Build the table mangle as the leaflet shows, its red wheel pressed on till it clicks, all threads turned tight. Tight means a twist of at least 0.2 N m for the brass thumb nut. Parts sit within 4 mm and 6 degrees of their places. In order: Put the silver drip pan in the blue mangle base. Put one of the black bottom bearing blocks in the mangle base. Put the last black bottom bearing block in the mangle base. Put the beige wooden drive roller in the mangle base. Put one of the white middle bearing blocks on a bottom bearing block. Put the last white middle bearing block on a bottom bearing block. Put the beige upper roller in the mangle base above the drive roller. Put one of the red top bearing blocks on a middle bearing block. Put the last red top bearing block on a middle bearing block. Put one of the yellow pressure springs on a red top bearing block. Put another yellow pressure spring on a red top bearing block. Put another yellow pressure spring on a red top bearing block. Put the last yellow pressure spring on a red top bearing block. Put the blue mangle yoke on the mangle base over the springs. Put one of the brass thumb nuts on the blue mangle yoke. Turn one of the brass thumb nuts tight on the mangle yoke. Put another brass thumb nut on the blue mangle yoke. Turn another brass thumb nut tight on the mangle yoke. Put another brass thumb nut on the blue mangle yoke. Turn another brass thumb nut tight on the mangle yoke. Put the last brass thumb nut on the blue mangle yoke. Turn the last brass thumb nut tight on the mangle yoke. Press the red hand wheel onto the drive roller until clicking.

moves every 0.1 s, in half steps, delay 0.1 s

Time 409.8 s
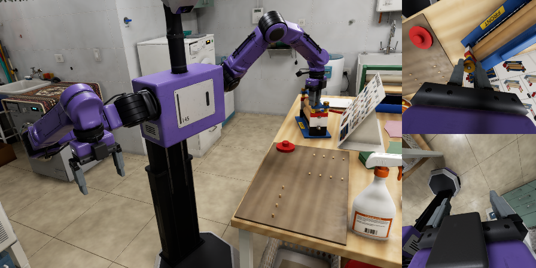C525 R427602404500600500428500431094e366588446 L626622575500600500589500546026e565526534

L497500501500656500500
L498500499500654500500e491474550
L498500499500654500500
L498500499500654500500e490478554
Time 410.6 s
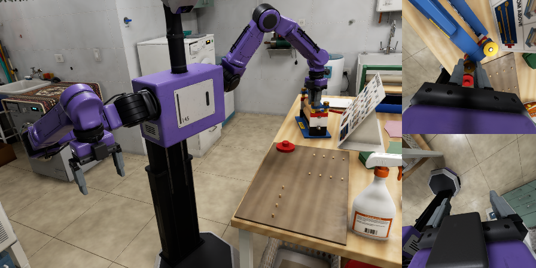C525 R427602404500600500428500431094e366588446 L626622575500600500538500408026e562518550

hold
hold
hold
hold
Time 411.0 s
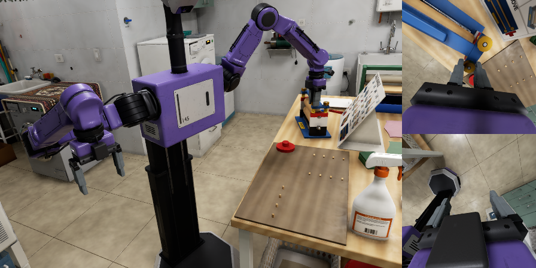C525 R427602404500600500428500431094e366588446 L626622575500600500521500402026e561517555

L500498500500500500510
L500498500500500500507
hold
hold
L500502500499478502500
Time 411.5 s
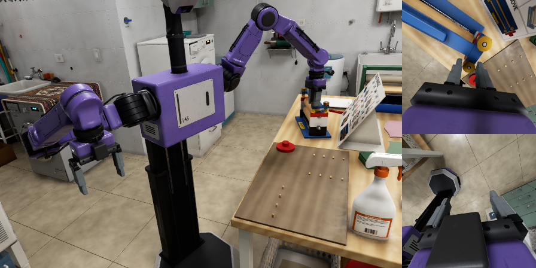C525 R427602404500600500428500431094e366588446 L626622575501600500521500402033e561517555

L500500500499438502500e507508467
L500500500500400500500
L498500499500376500500
L499500497500366500500e508520440
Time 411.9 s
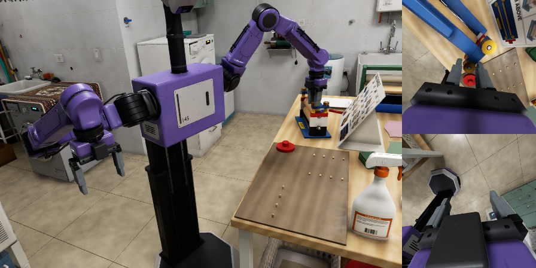C525 R427602404500600500428500431094e366588446 L626622575500600500545500411033e562518551

L500500500500362500500
L500500500500362500500
L502500501500362500500e508524449
L500500500500362500500
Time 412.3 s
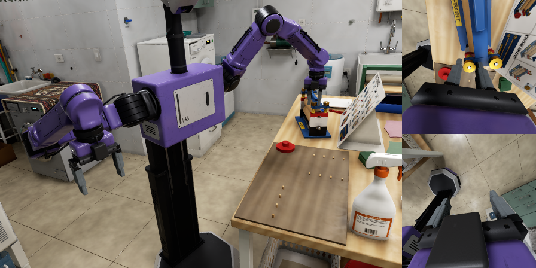C525 R427602404500600500428500431094e366588446 L626622575500600500593500464033e564521542

L500498500500362500500e507526454
L500498500500362500500
L500500500500362500500e507524463
L500500500498362499500
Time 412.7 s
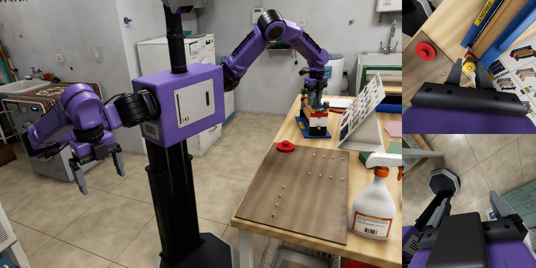C525 R427602404500600500428500431094e366588446 L626622575500600500592500538033e565525535

L500500500498362499500e507524467
L500500500498384499500
L500500500500424500500
hold
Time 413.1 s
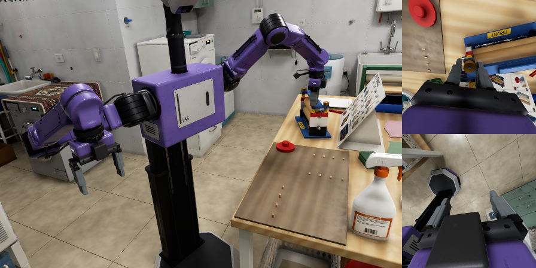C525 R427602404500600500428500431094e366588446 L626622575501600500542500591033e566528530

hold
hold
hold
L500500500499500502483
